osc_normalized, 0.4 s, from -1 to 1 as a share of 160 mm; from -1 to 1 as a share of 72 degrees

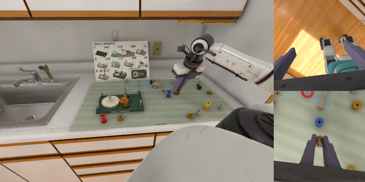R 271 -599 102, 24 -18 -95, -59 -81 0, 18. L 319 192 244, 0 0 -100, 0 -100 0, 128. Base. Head -51 35. Camera 125 -69 443, 51 -64 -57, -78 -62 0

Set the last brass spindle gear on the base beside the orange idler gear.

[0.347, 0.296, 0.010, -0.002, 0.002, 0.219, 1.00, 0.000, 0.000, 0.000, 0.000, 0.000, 0.000, -1.00, 0.000, 0.000, 0.000, 0.000, 0.000]
